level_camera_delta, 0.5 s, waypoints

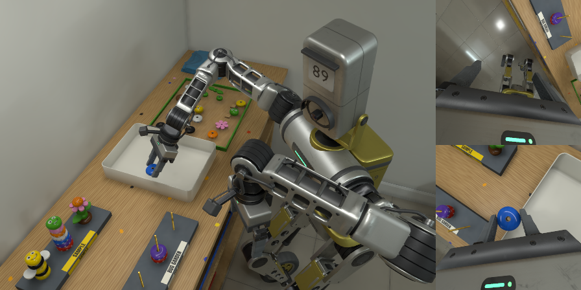R -216 914 850, -45 87 -21, -42 0 91, 48. L 63 669 448, 0 100 0, -33 0 95, 110. Base. Camera 1069, 0 69 73, 100 -1 0

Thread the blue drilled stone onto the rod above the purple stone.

R521481376500459501492 L500500500 B500500500
